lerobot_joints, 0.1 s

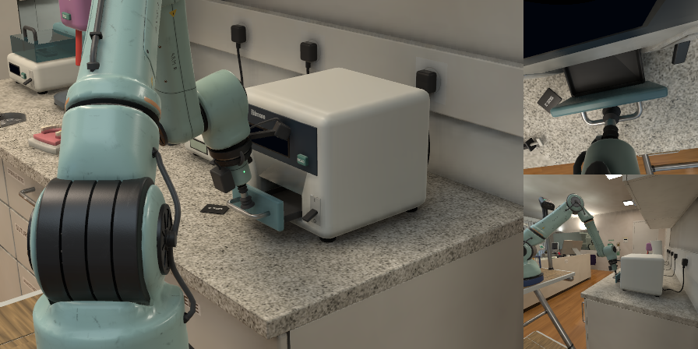R joints -50 41 0 115 -39 18 86, 694 310 53, 26 1 -97, 1 -100 0, 40. Camera -66 -772 615, 55 75 -36, 80 -60 -3
{"j1.pos": -49.7, "j2.pos": 41.0, "j3.pos": 0.0, "j4.pos": 114.7, "j5.pos": -39.2, "j6.pos": 17.9, "j7.pos": 86.1, "grip.pos": 100}

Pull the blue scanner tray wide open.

{"j1.pos": -53.3, "j2.pos": 39.7, "j3.pos": -2.0, "j4.pos": 118.2, "j5.pos": -40.6, "j6.pos": 16.0, "j7.pos": 90.0, "grip.pos": 100}
